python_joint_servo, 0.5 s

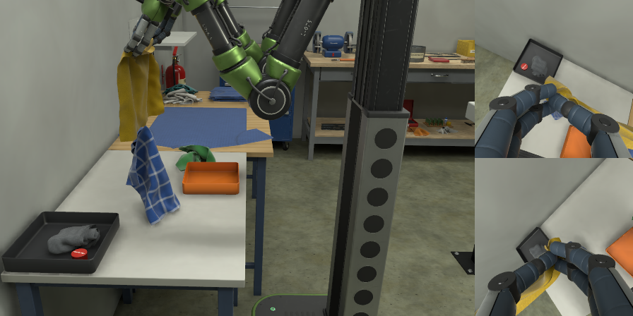R joints -24 17 132 7 -84 149, 563 -21 539, 53 0 -85, -55 -76 -34, 0, tips 0 -5 145, 12 4 146, -12 5 147. L joints 7 17 134 44 -103 121, 563 199 539, 53 0 -85, 29 -94 18, 0, tips 0 3 143, 12 -6 146, -12 -3 146. Torso joints 839. Base. Camera 300 1297 686, 0 -93 -37, -100 -1 1
right.servo_j([-0.424, 0.291, 2.304, 0.130, -1.471, 2.606])
right.gripper.move(0.000)
right.move_thumb(0.000, -0.005, 0.145)
right.move_index(0.012, 0.004, 0.146)
right.move_middle(-0.012, 0.005, 0.147)
left.servo_j([0.130, 0.302, 2.343, 0.766, -1.796, 2.115])
left.gripper.move(0.000)
left.move_thumb(0.000, 0.003, 0.143)
left.move_index(0.012, -0.006, 0.146)
left.move_middle(-0.012, -0.003, 0.146)
torso.move(0.839)
base.move(0.000, 0.000, 0.000)

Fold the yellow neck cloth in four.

right.servo_j([-0.464, 0.335, 2.339, 0.098, -1.532, 2.622])
right.move_thumb(0.000, 0.014, 0.134)
right.move_index(0.012, -0.012, 0.138)
right.move_middle(-0.012, -0.012, 0.138)
left.servo_j([0.163, 0.337, 2.392, 0.789, -1.834, 2.180])
left.move_thumb(0.000, -0.014, 0.134)
left.move_index(0.012, 0.009, 0.139)
left.move_middle(-0.012, 0.013, 0.138)
